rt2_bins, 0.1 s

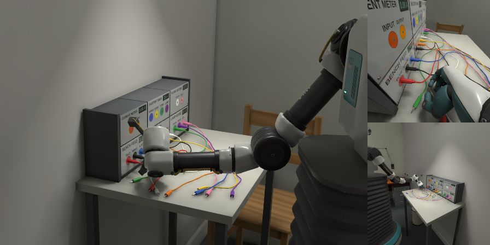R 543 -383 28, 46 -27 -85, -54 -84 -2, 5, tips 17 33 107, 18 62 108, 6 43 75, -10 40 66, -22 39 60. Base. Camera 393 963 621, 3 -95 -30, -100 -4 2

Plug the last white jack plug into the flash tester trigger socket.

0 133 125 125 128 128 128 255 128 128 128 128 128 128 128 128 128 128 128 128 128 128 128 128 128 128
